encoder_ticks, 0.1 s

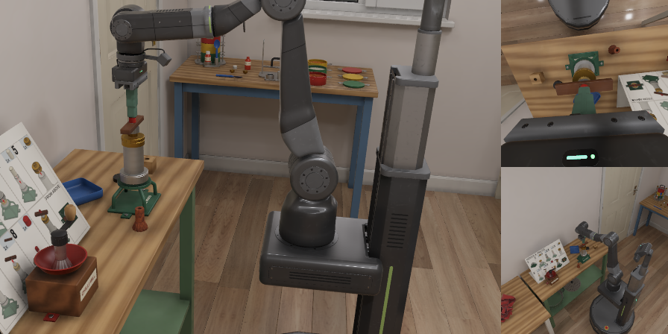R joints -6 20 76 0 83 8, 522 -19 259, 1 0 -100, 4 100 0, 0. Torso joints 368. Base. Camera 89 1390 737, 8 -92 -39, -99 -11 5
1983,2280,2908,2046,2997,2140,0,368,0,0,2048

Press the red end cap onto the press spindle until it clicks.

1983,2288,2923,2047,2979,2140,0,367,0,0,2048
